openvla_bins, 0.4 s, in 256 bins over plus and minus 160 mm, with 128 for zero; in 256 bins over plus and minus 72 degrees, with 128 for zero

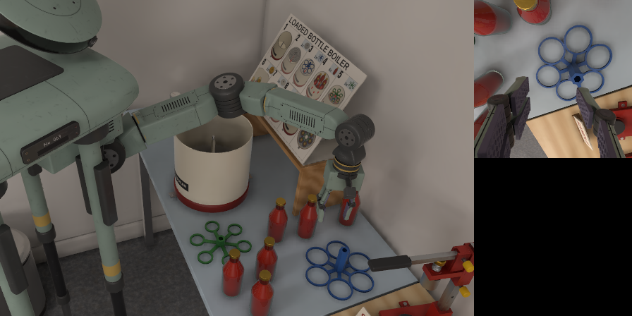R 248 139 1242, -8 80 59, 100 6 5, 55. Base. Camera 1810, 6 -78 -63

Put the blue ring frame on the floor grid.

157 170 126 131 137 135 117 128 128 128
